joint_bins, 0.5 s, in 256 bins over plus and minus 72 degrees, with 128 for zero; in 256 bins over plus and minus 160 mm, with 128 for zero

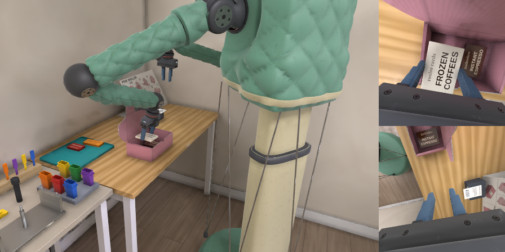R joints 53 10 -69 103 53 -106 -46, 634 176 362, 4 3 -100, 81 58 5, 31. L joints 10 68 -60 126 25 -71 97, 436 385 124, 21 14 -97, 53 -85 0, 69. Torso joints 945. Base. Camera -906 921 798, 79 -47 -39, -50 -87 3

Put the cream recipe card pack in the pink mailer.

128 128 128 128 128 128 128 73 129 125 129 126 128 125 130 155 128 128 128 128
